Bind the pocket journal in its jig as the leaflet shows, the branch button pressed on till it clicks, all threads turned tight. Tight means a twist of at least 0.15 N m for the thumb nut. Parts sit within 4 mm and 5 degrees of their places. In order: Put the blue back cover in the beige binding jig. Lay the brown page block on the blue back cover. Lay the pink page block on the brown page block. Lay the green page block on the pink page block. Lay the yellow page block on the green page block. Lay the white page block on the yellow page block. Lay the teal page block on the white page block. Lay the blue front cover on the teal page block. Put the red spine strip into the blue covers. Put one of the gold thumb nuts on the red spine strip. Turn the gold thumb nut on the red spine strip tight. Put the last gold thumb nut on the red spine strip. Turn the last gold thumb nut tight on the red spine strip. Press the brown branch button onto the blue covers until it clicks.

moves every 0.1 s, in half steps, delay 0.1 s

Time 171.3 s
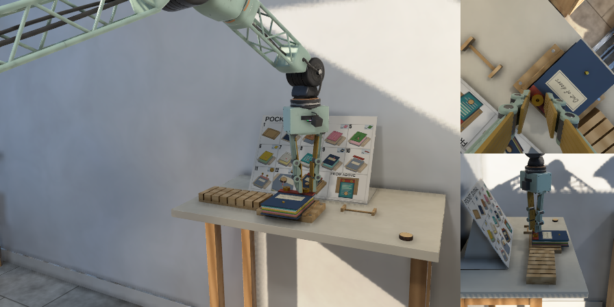C510 R551578548500600500402500479030e472441478

R500500500500420500500
R500500500500418500500
R500500500500418500500
R500500500500418500500
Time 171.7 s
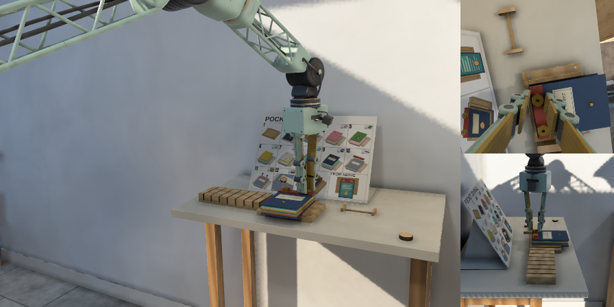C510 R551578548500600500431500427030e472441478

R500500500500418500500
R500500500500418500500
R500500500500418500500
R500500500500418500500
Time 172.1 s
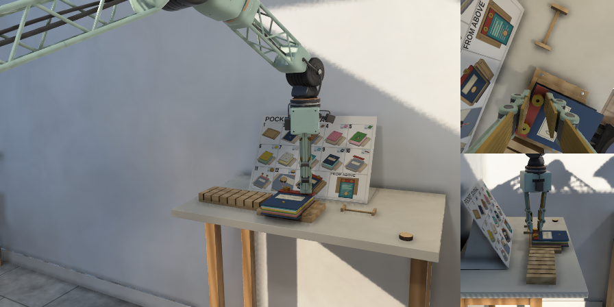C510 R551578548500600500493500400030e472441478

R500500500500420500500
R500500500500420500500
R500500500500418500500
R500500500500418500500
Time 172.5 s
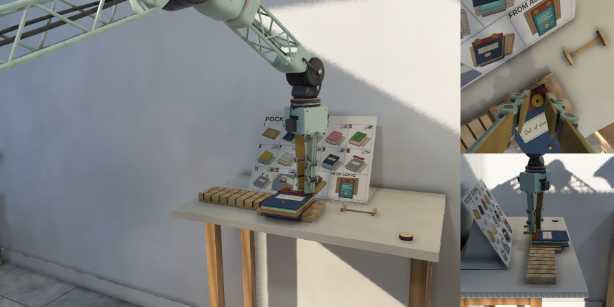C510 R551578548500600500544500410030e472441478

R500502500500418500500
R500502500500418500500
R500500500500418500500
R500498500500420500500
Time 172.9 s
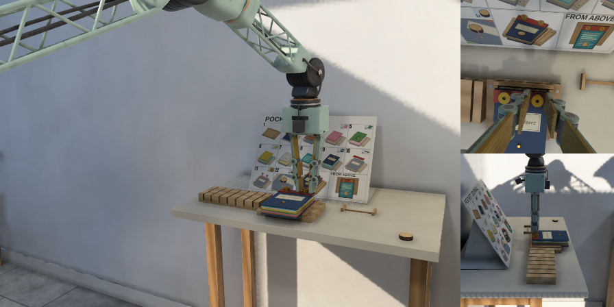C510 R551578548500600500587500451030e472441478

R500500500500420500500
R500500500500418500500
R500500500500418500500
R500500500502418499500
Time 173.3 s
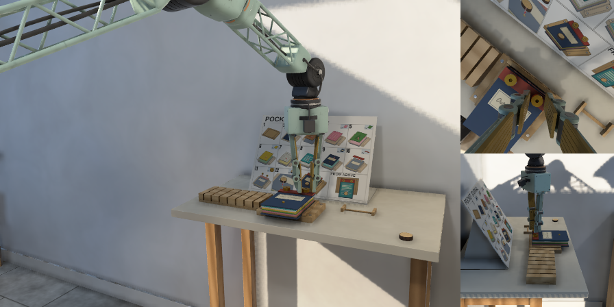C510 R551578548500600500600500509030e472442478

R500500500502418499500
R500500500499418498500
R500500500499420498500
R500502500500420500500
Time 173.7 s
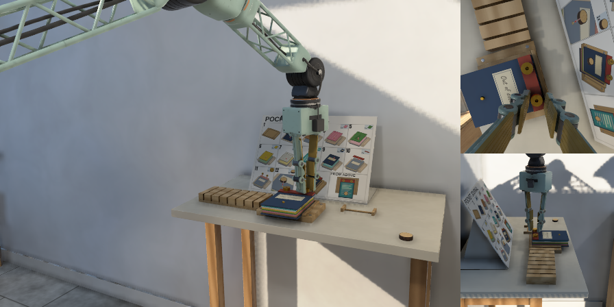C510 R551578548500600500577500564030e472441478

R500500500500418500500
R500500500500418500500
R498500501500418500500
R500500500500418500500
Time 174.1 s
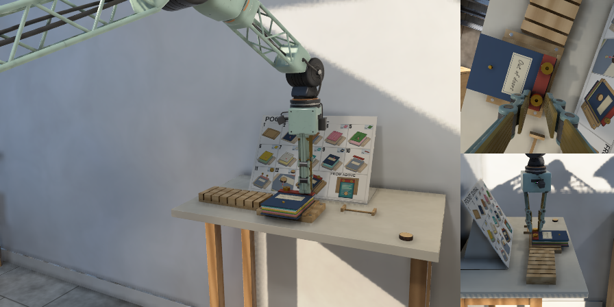C510 R551578548500600500527500596030e472441478

R500500500500432500500
R500500500500462500500
hold
hold
